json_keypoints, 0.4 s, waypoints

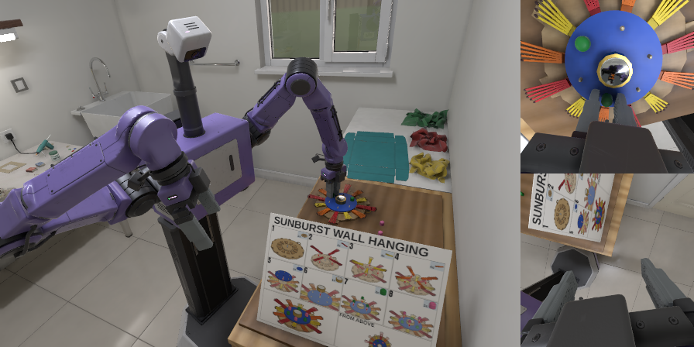R 395 -244 405, 24 20 -95, 64 -77 0, 94. L 307 419 51, 0 0 -100, -27 -96 0, 24. Base. Camera 801 -499 791, -60 61 -52, 75 65 -9
{"right": {"points": [366.8, -268.1, 518.9, 358.6, -200.6, 404.8, 431.8, -288.0, 404.8]}, "left": {"points": [306.9, 419.0, 171.2, 301.1, 397.9, 51.2, 312.9, 439.8, 51.2]}, "base": [0.0, 0.0, 0.000]}

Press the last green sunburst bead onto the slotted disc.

{"right": {"points": [367.1, -268.2, 519.1, 358.9, -200.6, 405.0, 432.1, -288.0, 405.0]}, "left": {"points": [307.1, 420.0, 179.1, 300.5, 396.0, 59.1, 313.9, 443.6, 59.0]}}
